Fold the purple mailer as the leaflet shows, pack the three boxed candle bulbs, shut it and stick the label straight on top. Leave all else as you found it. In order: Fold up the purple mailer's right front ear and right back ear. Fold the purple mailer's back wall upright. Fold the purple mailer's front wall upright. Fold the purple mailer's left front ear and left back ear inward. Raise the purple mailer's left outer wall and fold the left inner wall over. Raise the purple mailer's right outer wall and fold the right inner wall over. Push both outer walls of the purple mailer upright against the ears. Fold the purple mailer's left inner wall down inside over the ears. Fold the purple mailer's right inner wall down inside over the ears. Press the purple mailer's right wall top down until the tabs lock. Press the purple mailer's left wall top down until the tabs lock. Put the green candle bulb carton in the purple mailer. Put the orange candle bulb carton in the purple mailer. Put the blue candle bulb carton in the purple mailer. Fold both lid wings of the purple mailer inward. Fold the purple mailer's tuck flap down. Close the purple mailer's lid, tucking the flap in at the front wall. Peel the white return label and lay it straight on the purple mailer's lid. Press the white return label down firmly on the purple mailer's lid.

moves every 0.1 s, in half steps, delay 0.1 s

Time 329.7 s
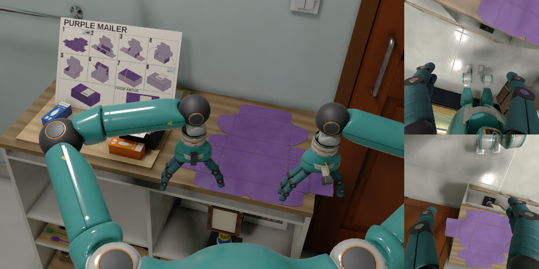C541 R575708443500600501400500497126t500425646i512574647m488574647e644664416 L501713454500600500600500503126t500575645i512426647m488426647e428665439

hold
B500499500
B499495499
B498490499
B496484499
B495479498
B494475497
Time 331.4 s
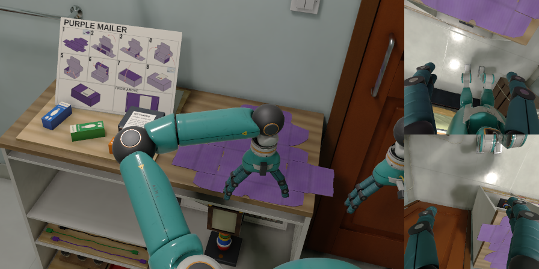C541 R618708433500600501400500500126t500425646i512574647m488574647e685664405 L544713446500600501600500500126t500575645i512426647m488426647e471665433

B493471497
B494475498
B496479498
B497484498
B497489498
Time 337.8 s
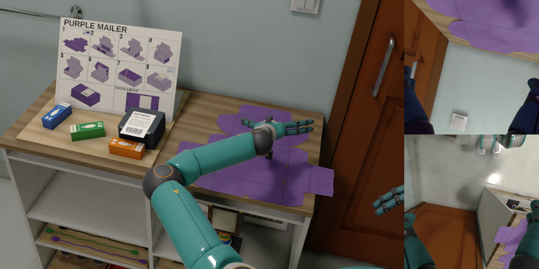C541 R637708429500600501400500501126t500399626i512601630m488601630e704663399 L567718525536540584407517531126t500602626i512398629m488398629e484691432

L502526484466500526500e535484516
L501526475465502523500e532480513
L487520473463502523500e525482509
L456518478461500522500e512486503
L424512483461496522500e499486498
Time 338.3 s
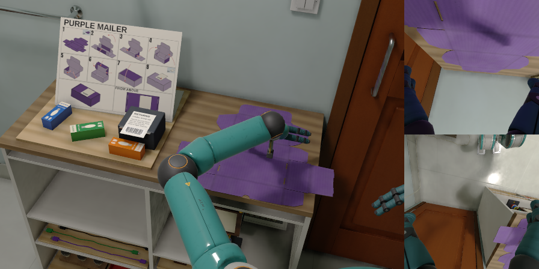C541 R637708429500600501400500501126t500399626i512601630m488601630e704664399 L564726520521571567404503526126t500602626i512398629m488398629e493687436

L407506485462492519500e493484496
L410504479463492515500e491492495
L422500474466496509500e490492497
L435496474469498506500
L445494474474500505500
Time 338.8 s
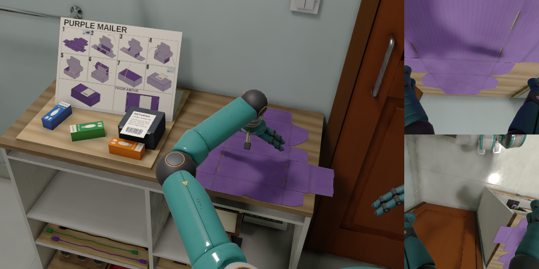C541 R637708429500600501400500501126t500399626i512601630m488601630e704664399 L543728514506592539403497523126t500602626i512398629m488398629e491684435

L457494474477502502500
L467494476479502500500
L474494482484502500500
L483496487490502499500
L490498491494500500500
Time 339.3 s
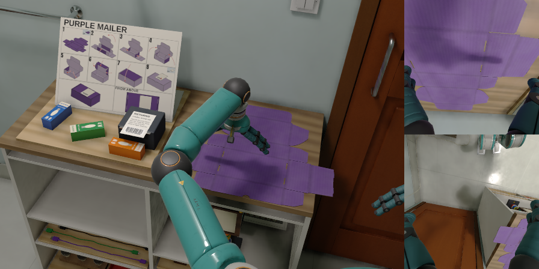C541 R637708429500600501400500501126t500399626i512601630m488601630e704664399 L532727507505598519403500524126t500602626i512398629m488398629e489682434

hold
L500500500
hold
hold
R499502510496514505500
R499506520491528510500
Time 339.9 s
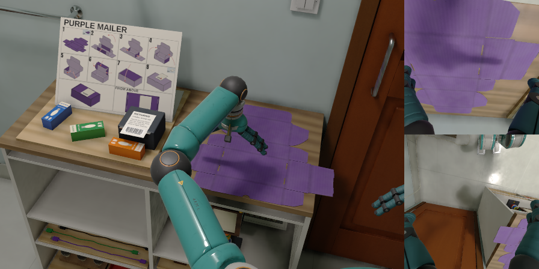C541 R637708429500600501400500501126t500399626i512601630m488601630e704664399 L530726506505598517403501524126t500602626i512398629m488398629e488682434

R498510529489534511500
R497512532491536512500
R495512534491536512500
R495512534491534512500
R497512534491534512500
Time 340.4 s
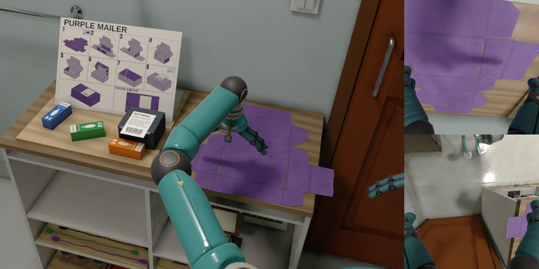C541 R636710436488599493405491531126t500399626i512601630m488601630e704666400 L530726506505598517403501524126t500602626i512398629m488398629e488682434

R497514534491536512500
R497514532492534512500e500500500
R497514532492534512500e502502499
R497514532492534514500
R495516532490534514500
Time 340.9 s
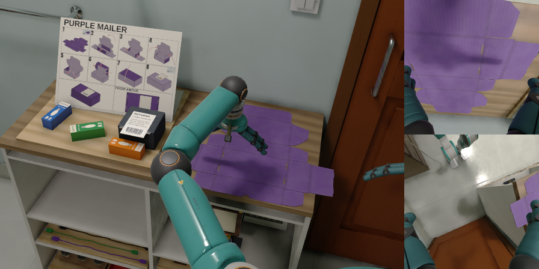C541 R634714445475596491421485560126t500399626i512601630m488601630e704668401 L530726506505598517403501524126t500602626i512398629m488398629e488682433

R495514532491534512500
R495516534491534512500
R495518532491534512500
R495518532490536514500
R495518534492536514500
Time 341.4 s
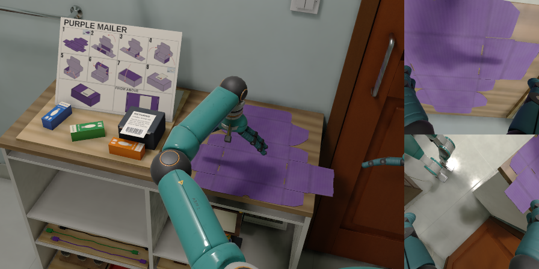C541 R633718454461592492446484583126t500399626i512601630m488601630e705671402 L530726506505598517403501524126t500602626i512398629m488398629e488682433

R494518536492534512500
R494520536490534514500
R492522535490534514500
R492524537490534514500e499506504
R489524539492532514500
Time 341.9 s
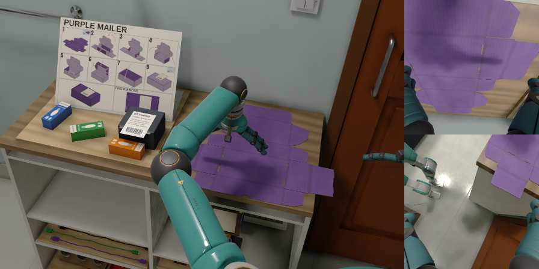C541 R631723463448585499478488597126t500399626i512601630m488601630e705675403 L530726506505598517403501524126t500602626i512398629m488398629e488682433

R489524540492532514500
R491526541490534514500
R490526543490534514500
R489526540490534514500
R490524535490534514500
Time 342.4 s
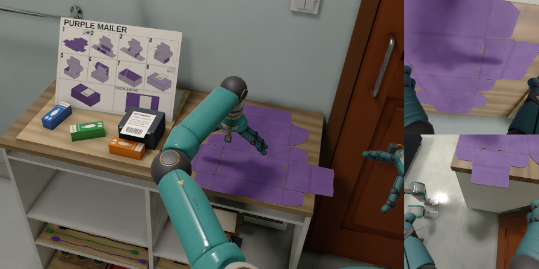C541 R628730475438578509510496599126t500399626i512601630m488601630e703678406 L530726506505598517403501524126t500602626i512398629m488398629e488682433

R491518526490532514500
R496510515495520509500
hold
hold
hold
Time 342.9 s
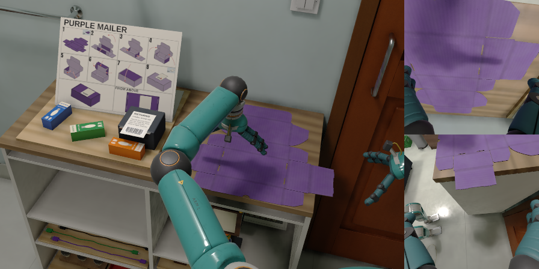C541 R626733481434573518531504595126t500399626i512601630m488601630e703680407 L530726506505598517403501524126t500602626i512398629m488398629e488682433

L501528502
L501556504500502500500
L501570504
L501566504
L501556502
